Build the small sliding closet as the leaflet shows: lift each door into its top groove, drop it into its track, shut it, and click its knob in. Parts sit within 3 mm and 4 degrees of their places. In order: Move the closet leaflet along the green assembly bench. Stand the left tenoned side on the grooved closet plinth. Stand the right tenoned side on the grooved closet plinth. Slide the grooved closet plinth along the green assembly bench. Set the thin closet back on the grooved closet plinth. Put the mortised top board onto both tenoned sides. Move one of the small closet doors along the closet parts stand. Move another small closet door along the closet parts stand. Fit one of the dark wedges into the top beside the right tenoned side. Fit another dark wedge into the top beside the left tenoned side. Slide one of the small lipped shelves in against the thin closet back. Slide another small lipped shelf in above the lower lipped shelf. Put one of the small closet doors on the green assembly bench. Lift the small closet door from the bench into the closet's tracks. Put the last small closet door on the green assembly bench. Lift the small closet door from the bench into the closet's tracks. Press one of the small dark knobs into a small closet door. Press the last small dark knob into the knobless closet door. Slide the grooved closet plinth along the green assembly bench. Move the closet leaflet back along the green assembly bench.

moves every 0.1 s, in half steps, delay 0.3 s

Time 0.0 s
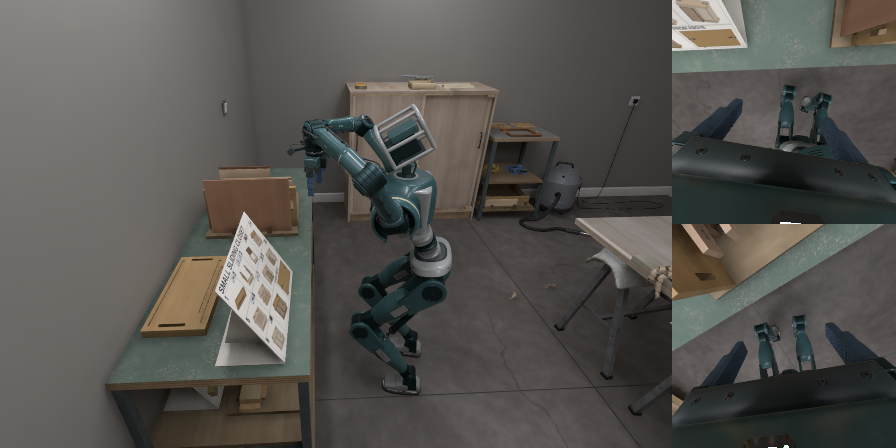C529 R483661638500600501521499598110e533617693 L482642557500600499521500598110e525608500

hold
R500498500 L500498500
R500490500e500490500 L500490500e500490500
R500480500e500480500 L500480500e500480500
R500472500e500470500 L500472500e500470500
R500464500e500464500 L500466500e500464500
R500456500e500460500 L500456500e500458502
R500448500e500456498 L500448500e500456504
R500452500e500458498 L500452500e500458502
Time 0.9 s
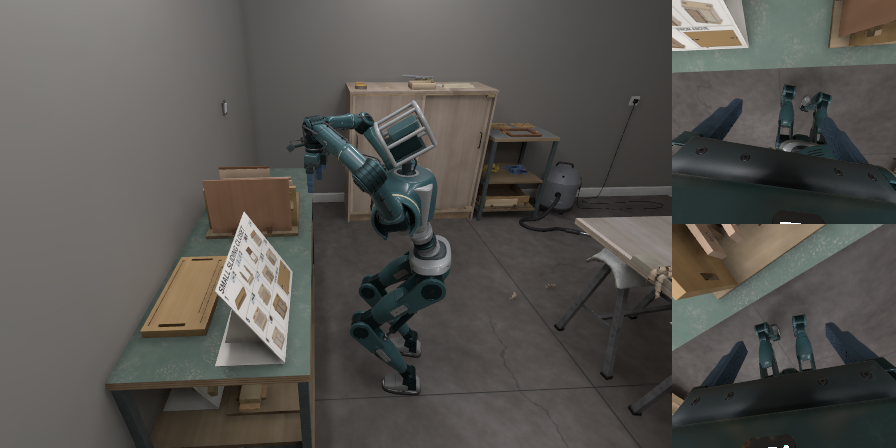C529 R483657638500600501521499598110e533613693 L482638557500600499521500598110e525604501

R500458500e500460500 L500460500e500460500
R500462500e500460500 L500462500e500460500
R500460500e500458500 L500460500e500460500
R500458500e500458500 L500458500e500458500
R500458500e500458500 L500458500e500458500
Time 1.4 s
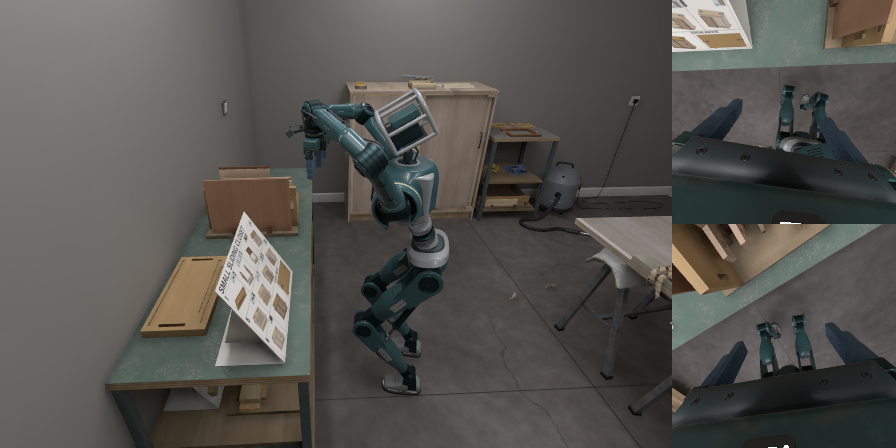C529 R483644638500600501521499598110e533602692 L482625557500600499521500598110e525593501

R500462500e500460500 L500460500e500460500
R500464500e500462500 L500464500e500462498
R500460500e500460500 L500462500e500460500
R500460500e500460500 L500462500e500460500
R500460500e500460500 L500458500e500460500
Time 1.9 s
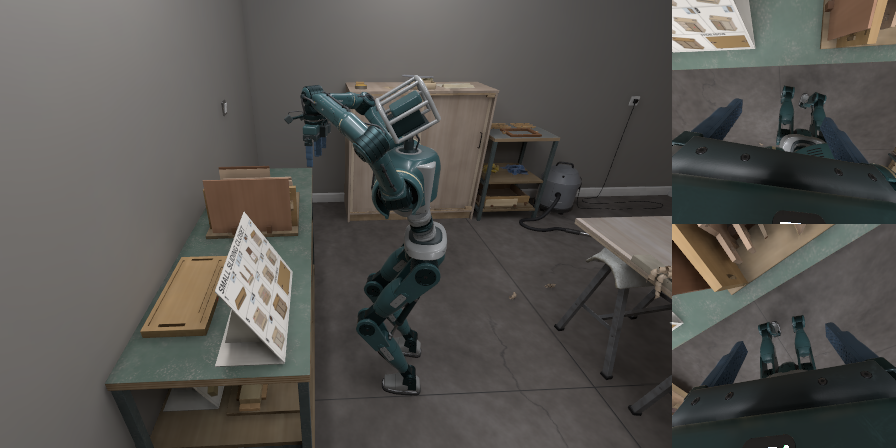C529 R483632638500600501521499598110e533590692 L482613557500600499521500598110e525581501

R500462500e500460500 L500460500e500460500
R500462500e500460500 L500462500e500460500
R500460500e500460500 L500462500e500460500
R500460500e500460500 L500460500e500460500
R500460500e500460500 L500458500e500460500
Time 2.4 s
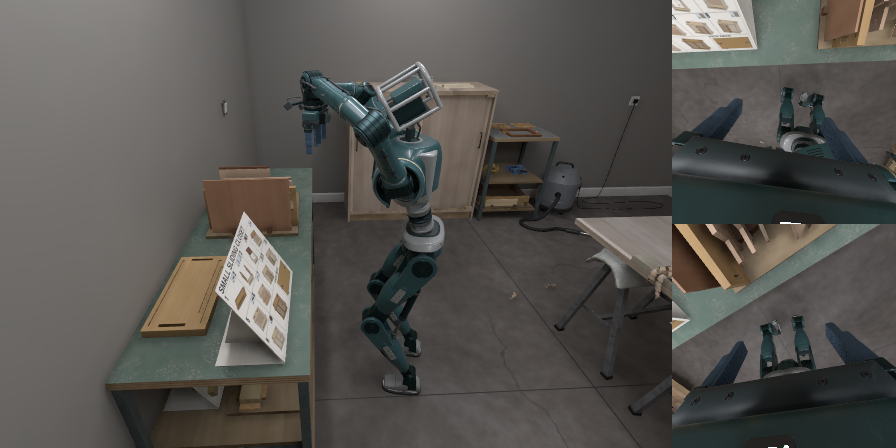C529 R483621638500600501521499598110e533579692 L482602557500600499521500598110e525570501

R500460500e500460500 L500458500e500460500
R500460500e500460500 L500462500e500460500
R500460500e500460500 L500462500e500460500
R500460500e500462500 L500460500e500460500
R500464500e500462502 L500464500e500462498
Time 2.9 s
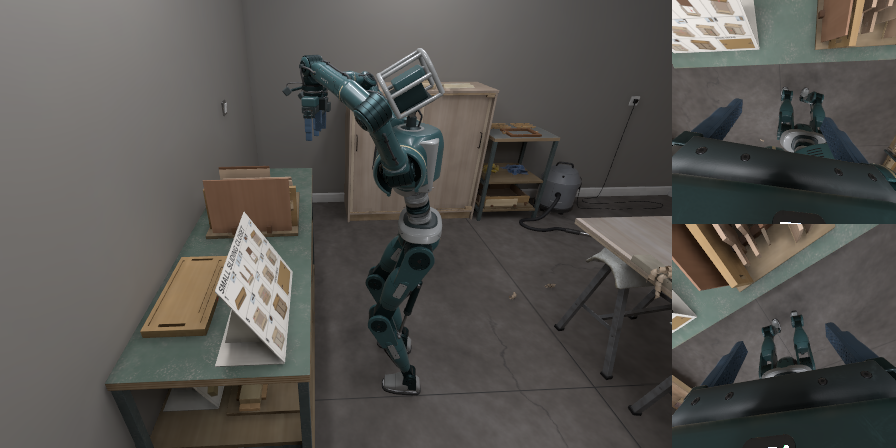C529 R483610638500600501521499598110e533568692 L482591557500600499521500598110e525559501

R500472500e498464504 L500472500e498464496
R500482500e498474502 L500482500e498474496
Re500488500 L500490500
R500498500
hold
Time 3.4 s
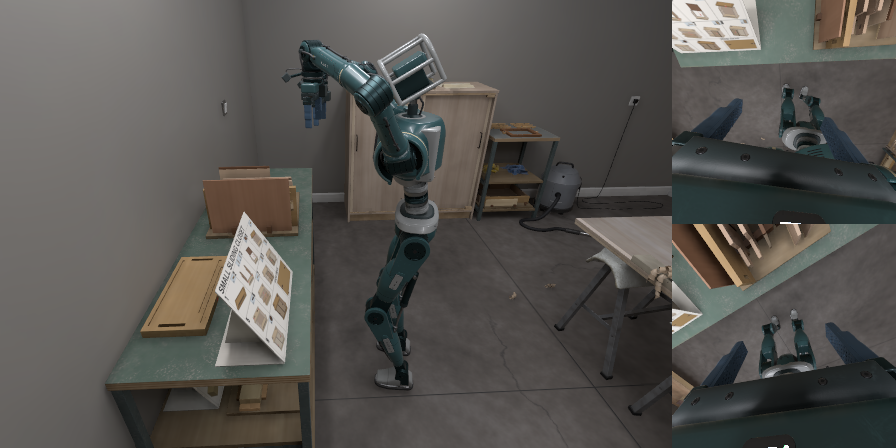C529 R484600638500600501521499598110e533557693 L482581557500600499521501598110e525548501

hold
hold
L500500500
B499504501
B498510503
B496517505
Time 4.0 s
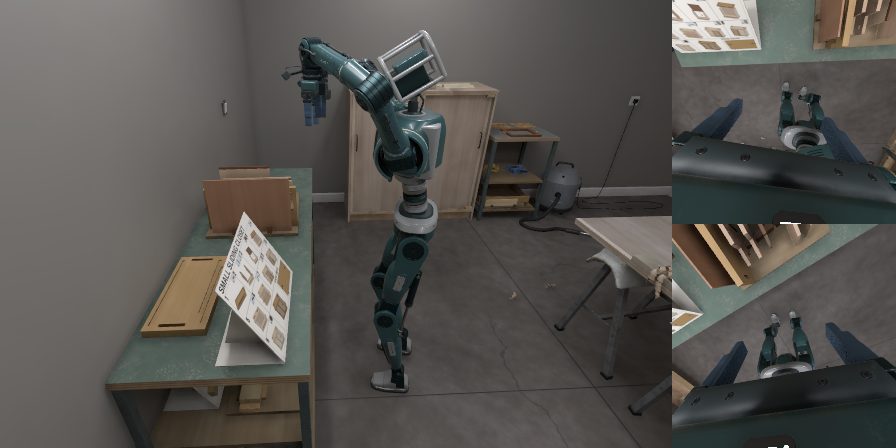C529 R483599638500600501521499598110e533556693 L482580557500600499521500598110e525547500

B494522507
B493527508
B493531509
B492533510
B492533511
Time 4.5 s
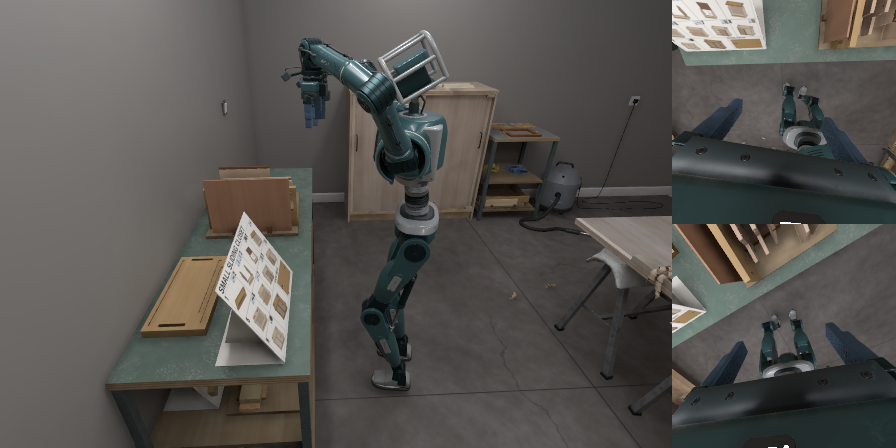C529 R483599630500600501519499598110e532556685 L482580549500600499520501598110e527547493

B491534511
B492533510
B492531509
B493527509
B495523507
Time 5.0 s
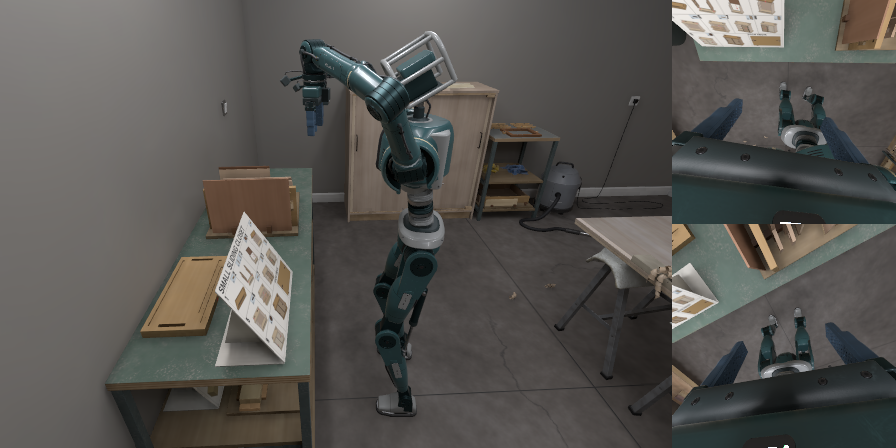C529 R482599607500600501516499599110e529556665 L485580527501600499516500599110e532547472

B496517505
B497512504
hold
B500503501
B499507502
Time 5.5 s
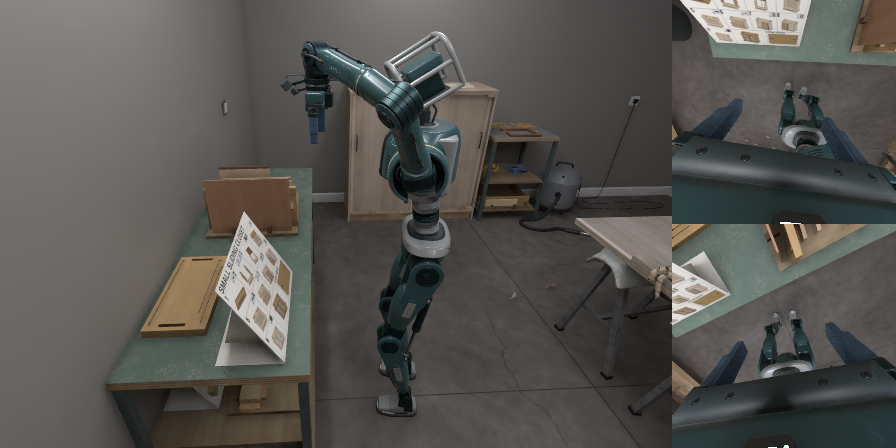C529 R483599590500600501513499599110e528556649 L488580509500600500513500599110e536547456

B498513504
B497519506
B496525508
B495529509
B495532510
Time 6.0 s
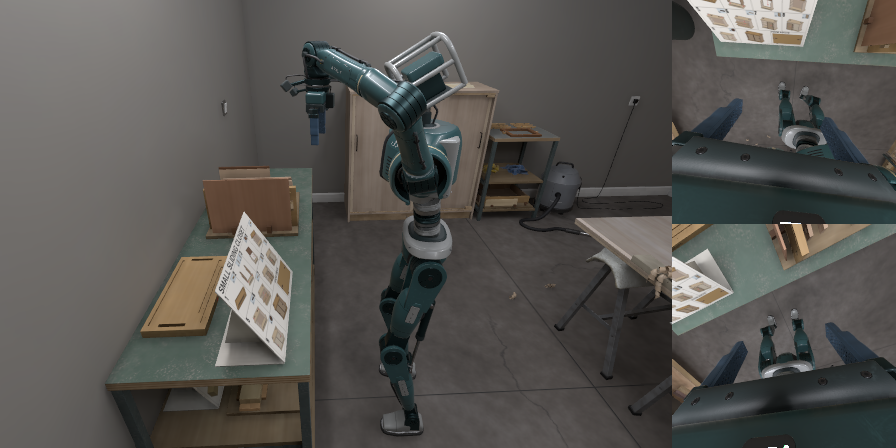C529 R482599584500600501511499599110e527556641 L488580503501600499512501599110e538547449

B495533511
B495534511
B495534510
B495532510
B495529510
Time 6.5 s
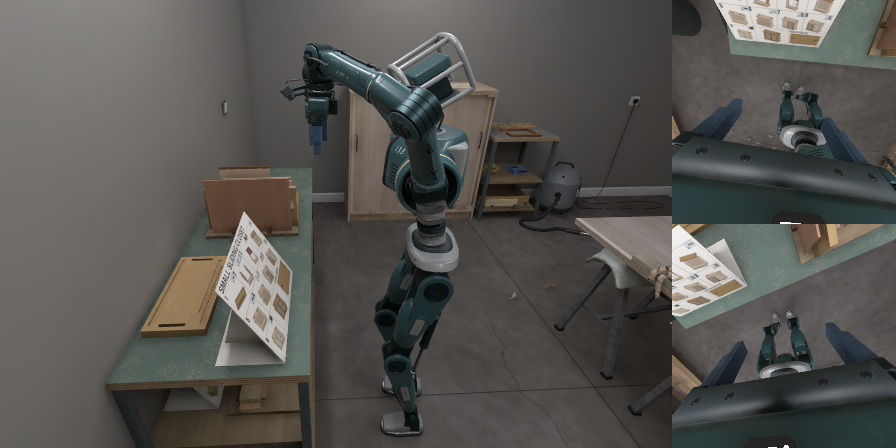C529 R482599565500600501508499600110e524556626 L491580485501600499508501600110e541547434

B495526509
B497521506
B498515504
B499509503
hold
